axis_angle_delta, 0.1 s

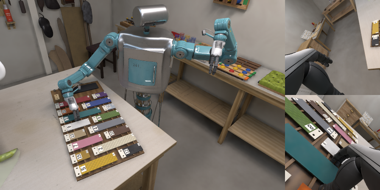R 457 -367 23, 0 0 -100, 75 66 0, 61, tips 15 8 125, 21 85 126, 4 84 125. L 315 411 450, 0 0 -100, -100 0 0, 96, tips 15 12 123, 21 -106 124, 4 -106 125. Base. Camera 1329 229 937, -79 -14 -59, -22 97 5

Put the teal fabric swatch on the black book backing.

right position: 0.0 0.0 0.3; gripper: 5.3; thumb: 0.0 0.4 0.0; index: 0.0 -0.5 0.0; middle: 0.0 -0.5 0.0
left position: 0.0 0.0 0.0
base: 0.0 0.0 0.0
